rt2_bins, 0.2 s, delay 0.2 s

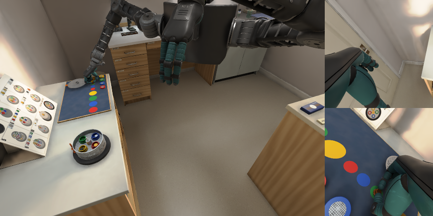R 155 -731 870, 1 -2 -100, 85 -53 2, 3, tips 18 33 106, 18 58 108, 7 43 74, -10 40 66. L 520 81 1338, 0 0 -100, -100 0 0, 96, tips 15 12 123, 21 -106 124, 4 -106 125, -13 -107 122. Base. Camera 872 220 1537, -66 -34 -67, -42 91 -4

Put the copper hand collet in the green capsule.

0 129 128 141 128 128 128 255 128 128 128 128 128 128 128 128 126 128 129 127 128 128 128 128 128 128 0 128 128 128 128 128 128 128 128 128 128 128 128 128 128 128
